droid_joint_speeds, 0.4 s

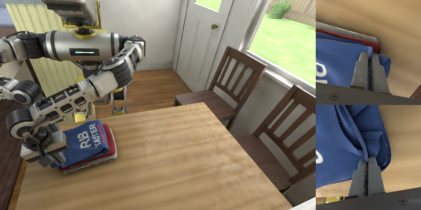R joints 93 46 -102 125 -93 71 -110, 346 -112 851, 1 16 -99, 16 -97 -16, 3. L joints 95 -12 -110 51 108 -86 -104, 473 -70 852, -8 14 -99, 25 -96 -15, 5. Torso joints 342. Base. Camera 833 164 1395, -75 19 -64, 17 98 9

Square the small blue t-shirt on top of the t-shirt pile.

[-0.01, 0.03, -0.01, 0.00, 0.00, 0.00, -0.03, 0.84, -0.03, -0.06, 0.00, -0.10, -0.01, -0.02, -0.03, 0.91, 0.000, 0.000, 0.000, 0.000]
